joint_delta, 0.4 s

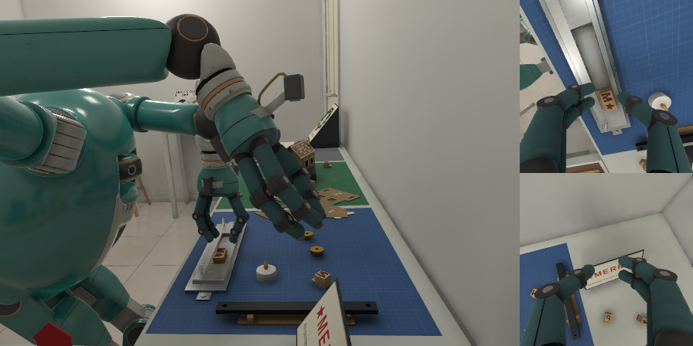R joints 94 120 -62 110 -100 69 -43, 497 -565 227, 50 -37 -79, -45 -88 13, 33, tips 0 -26 145, 12 25 147, -12 25 147. L joints 115 -1 -64 69 -100 98 62, 382 -226 60, -1 -1 -100, 87 -50 -1, 32, tips 0 25 145, 12 -24 147, -12 -24 147. Torso joints 385. Base. Camera 424 -936 379, 6 96 -26, 99 -8 -6

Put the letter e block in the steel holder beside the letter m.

R499500499500500499500501t500500500i500500499m500500499 L406725533860422487637499t500500500i500500500m500501500 B500500500
